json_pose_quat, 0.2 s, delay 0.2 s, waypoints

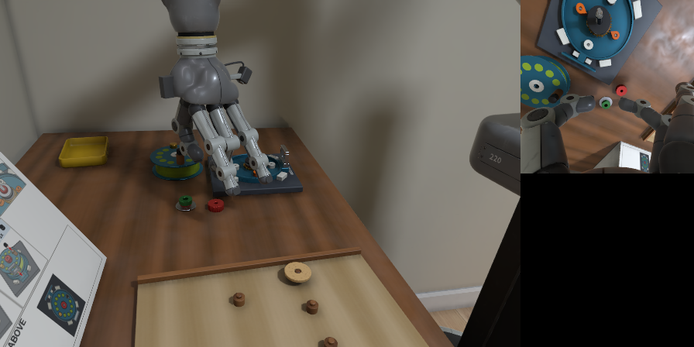R 534 -254 865, -4 9 -100, -37 92 10, 36, tips 0 -31 157, 30 116 164, 0 28 161, -30 116 164. Base. Camera 639 310 1143, -30 -84 -46, -95 32 5
{"arm": {"position": [0.534, -0.254, 0.865], "rotation": [0.009, 0.188, -0.981, -0.048], "gripper": 0.036, "thumb": [0.000, -0.031, 0.157], "index": [0.030, 0.116, 0.164], "middle": [0.000, 0.028, 0.161], "ring": [-0.030, 0.116, 0.164]}, "base": [0.000, 0.000, 0.000]}

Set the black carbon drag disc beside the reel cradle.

{"arm": {"position": [0.454, -0.296, 0.888], "rotation": [0.005, 0.175, -0.984, -0.030], "thumb": [0.000, -0.032, 0.158], "index": [0.030, 0.124, 0.158], "middle": [0.000, 0.028, 0.160], "ring": [-0.030, 0.124, 0.158]}}
